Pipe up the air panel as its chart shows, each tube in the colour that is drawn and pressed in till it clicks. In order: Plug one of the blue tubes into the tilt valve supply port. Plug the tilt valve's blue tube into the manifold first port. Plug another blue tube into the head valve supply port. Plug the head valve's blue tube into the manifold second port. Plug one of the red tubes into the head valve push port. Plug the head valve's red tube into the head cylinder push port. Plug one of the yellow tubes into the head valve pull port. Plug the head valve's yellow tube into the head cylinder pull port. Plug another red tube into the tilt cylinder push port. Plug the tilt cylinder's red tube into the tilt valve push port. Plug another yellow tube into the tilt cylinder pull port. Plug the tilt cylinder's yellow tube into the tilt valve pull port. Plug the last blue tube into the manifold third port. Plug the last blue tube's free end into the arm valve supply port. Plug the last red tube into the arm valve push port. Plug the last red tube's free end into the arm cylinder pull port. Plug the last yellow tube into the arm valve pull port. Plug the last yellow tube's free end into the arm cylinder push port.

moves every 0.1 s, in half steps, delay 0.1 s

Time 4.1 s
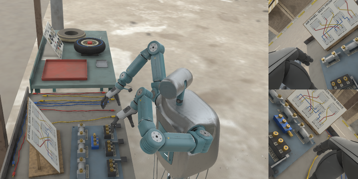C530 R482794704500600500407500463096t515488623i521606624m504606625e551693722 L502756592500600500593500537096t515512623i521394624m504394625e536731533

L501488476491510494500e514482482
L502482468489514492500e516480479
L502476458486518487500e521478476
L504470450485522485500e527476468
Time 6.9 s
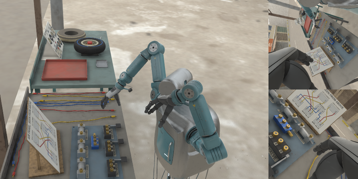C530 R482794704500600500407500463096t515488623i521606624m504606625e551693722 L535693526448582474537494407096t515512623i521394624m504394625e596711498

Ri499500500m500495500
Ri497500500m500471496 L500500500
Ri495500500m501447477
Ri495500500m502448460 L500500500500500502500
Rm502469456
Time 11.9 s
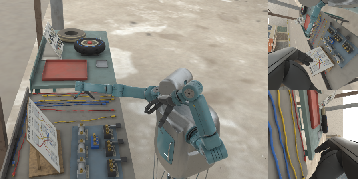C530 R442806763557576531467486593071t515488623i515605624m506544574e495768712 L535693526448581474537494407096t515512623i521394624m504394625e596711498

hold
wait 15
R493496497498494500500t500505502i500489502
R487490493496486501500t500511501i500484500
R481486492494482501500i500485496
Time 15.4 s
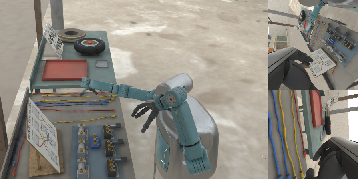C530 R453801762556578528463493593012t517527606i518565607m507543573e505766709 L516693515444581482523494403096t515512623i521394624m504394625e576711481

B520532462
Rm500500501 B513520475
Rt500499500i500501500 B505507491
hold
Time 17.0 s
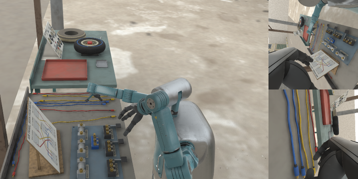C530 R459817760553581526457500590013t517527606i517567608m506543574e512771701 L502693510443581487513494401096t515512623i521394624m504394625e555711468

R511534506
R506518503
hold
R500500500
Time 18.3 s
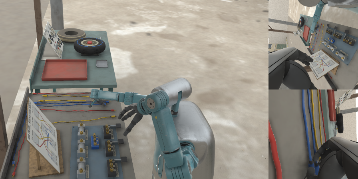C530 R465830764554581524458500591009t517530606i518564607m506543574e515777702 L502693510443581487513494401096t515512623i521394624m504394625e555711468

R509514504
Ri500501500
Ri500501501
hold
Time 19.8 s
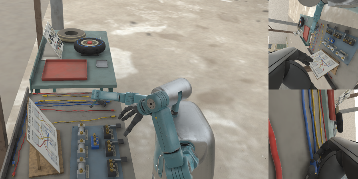C530 R466831765553581525459499591003t517534606i518561608m506543574e517777703 L502693510443581488513494401096t515512623i521394624m504394625e555711468

Rt502514492i503486492m500500497
Rt502516492i503484492m500500497
Rm500500497
Rm500500497
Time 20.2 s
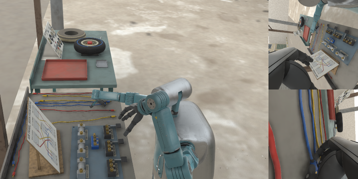C530 R466831765553581525459499591001t517536606i519560607m506543571e517777703 L503693510443581488513494401096t515512623i521394624m504394625e555711468

Rt502515491i502484491m500500497
Rm500500497
hold
R499508496t502516490i502483491m500500497
R497490495496500499500
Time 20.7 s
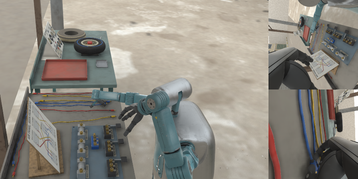C530 R467831765553581525459499591001t517536606i519560607m506543567e517777703 L503693510443581487513494401096t515512623i521394624m504394625e555711468

R493468495495500503500
R480444496494502509500m500501498
R470430496491504515500t502513492i502486492
R469428494490506518500t502509495i501490495m500501498
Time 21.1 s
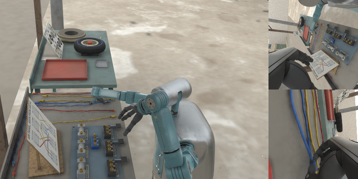C530 R464824764551583523460500592001t517536606i519559608m506544564e517775704 L502693510443581487513494401096t515512623i521394624m504394625e555711468

R473432495490506518500t501507496i501492496m500501498
R480440498493504517500m500501499
R488452500493504513500
R494472501
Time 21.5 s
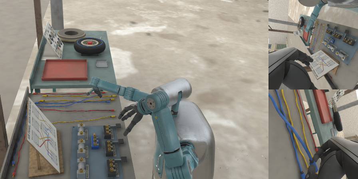C530 R458810763540590515463501593002t517535606i518559608m506545562e515769705 L502693510443581487513494401096t515512623i521394624m504394625e555711468

hold
hold
hold
B499500500
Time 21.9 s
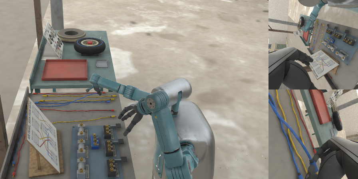C530 R457807763538592513464501593002t517535606i518559608m506545562e515767705 L502693510443581487513494401096t515512623i521394624m504394625e555711468

B494504495
B484512486
B473521477
B463528469
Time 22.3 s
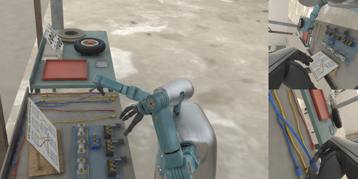C530 R467808764538592512467502594002t517535606i518559608m506545562e521767705 L504693510443581489510493401096t515512623i521394624m504394625e556711467

B457533463
B454535460
B454535460
B457534463
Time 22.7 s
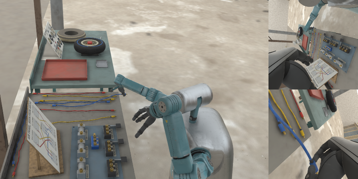C530 R509807764539592507478501598002t517535606i518559608m506545562e553767700 L517693507442581496498494400096t515512623i521394624m504394625e563711460

B463530467
B470523474
B480515483
B491506492
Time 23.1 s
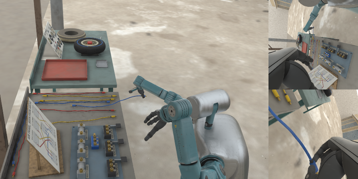C530 R543807760539592504487501599002t517535606i518559608m506545562e583767691 L527693504441581501489494401096t515512623i521394624m504394625e568711452

hold
hold
hold
hold
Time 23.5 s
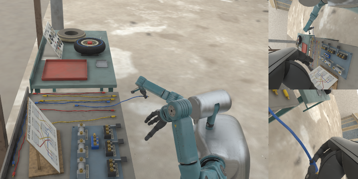C530 R545807761540592503488501599002t517535606i518559608m506545562e587767690 L527693504442581502488494401096t515512623i521394624m504394625e568711451

hold
hold
hold
hold
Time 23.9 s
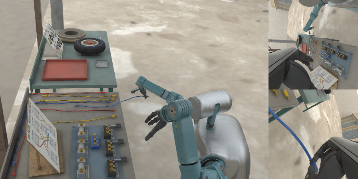C530 R545807761540592503488501599002t517535606i518559608m506545562e587767690 L527693504442581502488494401096t515512623i521394624m504394625e568711451

R511500506501502506500
R522504514502506513500
R525514519501506515500
R521522518500504512500
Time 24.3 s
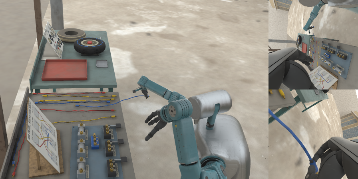C530 R548808763534594503491500600002t517535606i518559608m506545562e590768692 L527693504442581502488494401096t515512623i521394624m504394625e568711451

R512516512498504508500
R503506505
hold
hold
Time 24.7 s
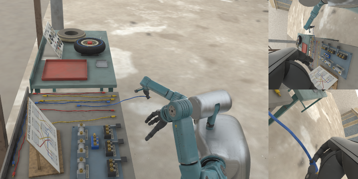C530 R550810765530595502493500600002t517535606i518559608m506545562e594769693 L527693504442581502488494401096t515512623i521394624m504394625e568711451

hold
hold
hold
R498502500
hold
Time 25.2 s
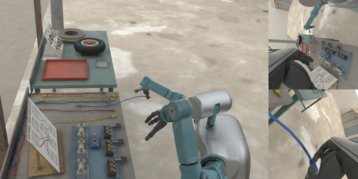C530 R550811765530595502493500600002t517535606i518559608m506545562e594769693 L527693504442581502488494401096t515512623i521394624m504394625e568711451

hold
hold
R493486493500496508500
R485470483499494516500
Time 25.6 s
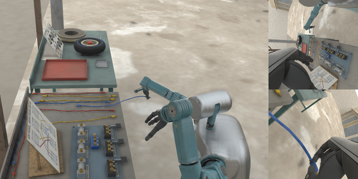C530 R549811764530596502492500600002t517535606i518559608m506545562e593769692 L527693504442581502488494401096t515512623i521394624m504394625e568711451

R473462460497494524500t502509495i502491495m500500501
R461464437495492527500t502508496i502492496
R452470421494490529500t502509495
R449478415495490527500t501511494i501490494
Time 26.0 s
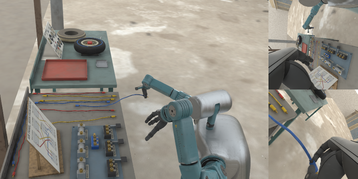C530 R542803754512599502486500599002t518535606i519559608m506545563e602769695 L527693504442581502488494401096t515512623i521394624m504394625e568711451

R448484410493492525500t501512493i501488493
R449490408493492523500t502514492i503487493e514506501
R449494408493490523500t502516491i503486492
R453494407491490523500t502517490i502484490
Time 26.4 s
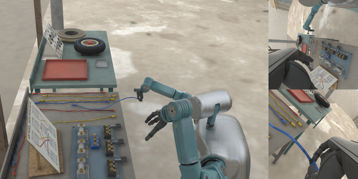C530 R530800735494600499480500598001t517536606i523558608m506545563e608770696 L527693504442581502488494401096t515512623i521394624m504394625e568711451

R455494406490488522500
R457496406490486522500
R459498406488482522500t505516491
R462500403488480522500t505514492i503485491
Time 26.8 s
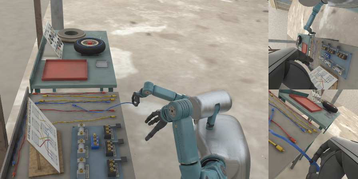C530 R520799715478597491470502595001t516536606i519559608m506545563e608774695 L527693504442581502488494401096t515512623i521394624m504394625e568711451

R466500404485480524500t504512494i502488493m500500499
R468500402485478524500t503511494
R472500405484476521500t502508496i502491495
R474502403484474521500t501507496i501493496e504526489
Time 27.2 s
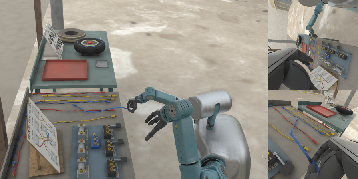C530 R513799693465591477455505589001t518536606i519558608m506545562e609780692 L527693504442581502488494401096t515512623i521394624m504394625e568711451

R476504406483474523500e505530487
R477506408484474521500t500508496i501492496
R479504408484474521500t500507496i501493496
R480504406484472521500
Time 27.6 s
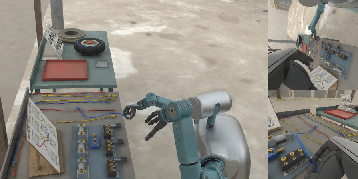C530 R507799672458581459438507578001t518535606i518558608m506545562e609787689 L527693504442581502488494401096t515512623i521394624m504394625e568711451

R480506404484472519500t501508496i502492496m500500501
R479508400484474519500
R477506398484476517500t500508496i501493496
R479506398485476515500t500509495i501491495
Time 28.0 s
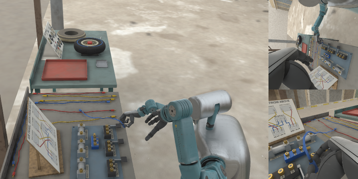C530 R503800650457569442423505564002t519535606i519558608m506545563e607796683 L527693504442581502488494401096t515512623i521394624m504394625e568711451

R479506400487478516500t501511494i502490494
R479506400489480514500t501513493i503488493
R479506398489482512500t501515492i503487492
R481508397490482508500t501516491i500485491
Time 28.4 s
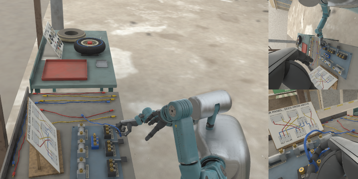C530 R498801628460559430414502550001t518535606i523558608m506545563e601804675 L527693504442581502488494401096t515512623i521394624m504394625e568711451

R481508397493484507500t502512494i499488493m500500499
R481508397495488505500t502510495i502490495
R483508397495490503500t501507497i500493496
R483510397495490503500t501509496i500491495
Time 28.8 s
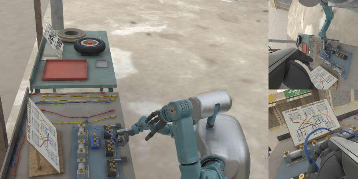C530 R495802606466553423409500541001t518535606i520558608m506545562e593810663 L527693504442581502488494401096t515512623i521394624m504394625e568711451

R483514401496490501500t500507496i500493496
R483516407498490502500e470508447
R487518420498490502500
R490522435498492502500t501510495i502491495m500500501
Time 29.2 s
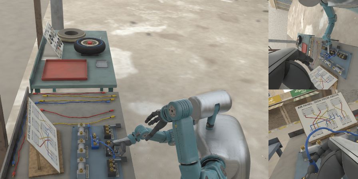C530 R491805585471551419406500534002t518535606i518558608m506545562e586814650 L527693504442581502488494401096t515512623i521394624m504394625e568711451

R492526456498494502500t501509496i502492496
R495526473498496502500t500508496i501493496
R498518487
hold
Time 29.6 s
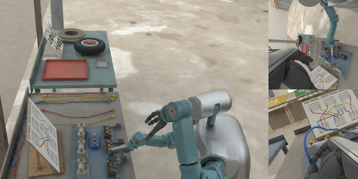C530 R490810576474549417405500530002t518535606i518558608m506545563e584815644 L527693504442581502488494401096t515512623i521394624m504394625e568711451

hold
hold
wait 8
R500500500500498500500
hold
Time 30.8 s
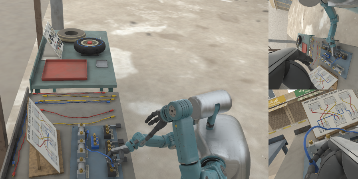C530 R490811576474549417405500530002t518535606i518558608m506545563e584815643 L527693504442581502488494401096t515512623i521394624m504394625e568711451

hold
hold
hold
hold
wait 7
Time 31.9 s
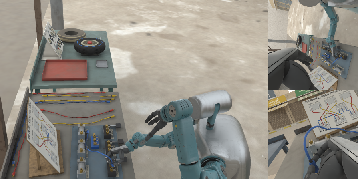C530 R490811576475549417404500529002t518535606i518558608m506545563e584815644 L527693504442581502488494401096t515512623i521394624m504394625e568711451

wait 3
R498502500497500507500
R498502500493500515500
R498504500493498517500
R496504499493498517500
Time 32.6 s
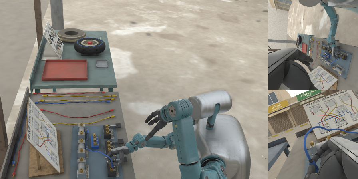C530 R490811576472545415404494529002t518535606i518558608m506545563e586816644 L527693504442581502488494401096t515512623i521394624m504394625e568711451

hold
hold
R500498500500500502500
hold
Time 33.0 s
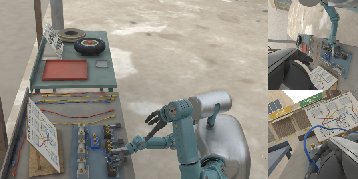C530 R489811576470541414405490528002t518535606i518558608m506545563e588817644 L527693504442581502488494401096t515512623i521394624m504394625e568711451

hold
hold
hold
hold
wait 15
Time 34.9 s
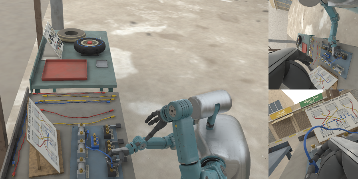C530 R489811576470541414405489528002t518535606i518558608m506545563e588817644 L527693504442581502488494401096t515512623i521394624m504394625e568711451

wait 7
R498500500
R498502498
R498504498
R500506500
R500508500
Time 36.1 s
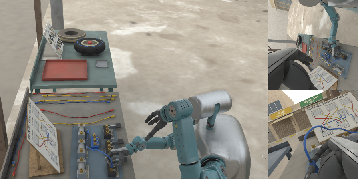C530 R489811575470541414405489528002t518535606i518558608m506545563e588817644 L527693504442581502488494401096t515512623i521394624m504394625e568711451

R500508500
R500506500
hold
Rt499510495i502490494
